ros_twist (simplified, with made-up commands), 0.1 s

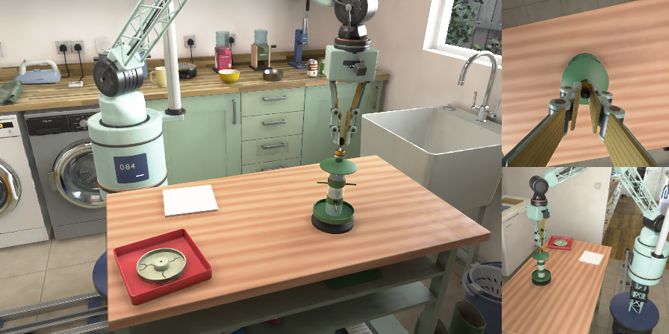R 731 572 290, 0 0 -100, -32 -95 0, 15. Camera 1646 1 703, -85 28 -44, 31 95 0

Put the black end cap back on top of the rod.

twist: {linear: {x: -0.005, y: 0.002, z: -0.015}, angular: {x: 0.00, y: 0.00, z: 0.00}}
gripper: {position: 0.000}
